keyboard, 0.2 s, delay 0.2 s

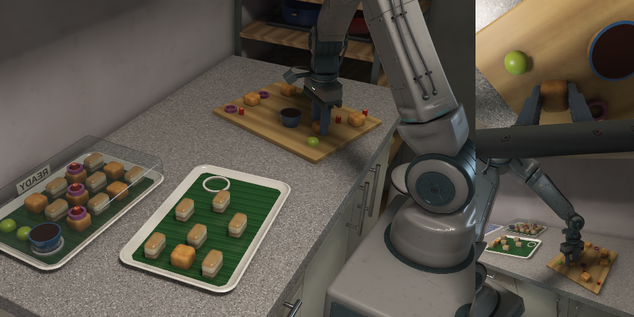R 205 647 1178, 1 100 0, -35 1 94, 32. Camera 682, 0 53 85, 100 0 0

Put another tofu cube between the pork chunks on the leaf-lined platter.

> a16 r20 s29 q3 x2
